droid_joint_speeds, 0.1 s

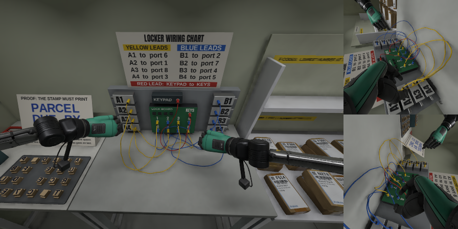R joints 80 68 -108 122 5 -20 10, 487 -153 157, 77 -8 -63, 11 99 1, 14, tips 15 26 124, 15 68 125, 6 43 74, -10 41 65, -21 39 59. L joints 103 79 -120 121 63 -16 -49, 507 238 217, 78 13 -61, -8 99 10, 15, tips 15 -26 124, 15 -68 125, 6 -44 74, -10 -40 66, -21 -39 60. Torso joints 322. Base. Head 0 36. Camera 111 0 610, 78 0 -63, 0 -100 0

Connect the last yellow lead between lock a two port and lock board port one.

[0.00, 0.66, -0.04, 0.04, 0.00, 0.47, -0.20, 0.85, 0.000, 0.000, 0.000, 0.000, 0.000, 0.000, 0.000, 0.000, 0.000, 0.000, 0.000, 0.000, 0.000, 0.000, 0.000, 0.00, 0.32, -0.10, 0.11, 0.36, 0.22, -0.41, 0.84, 0.000, 0.000, 0.000, 0.000, 0.000, 0.000, 0.000, 0.000, 0.000, 0.000, 0.000, 0.000, 0.000, 0.000, 0.000, 0.000, 0.000, 0.000, 0.00, 0.00, 0.00]
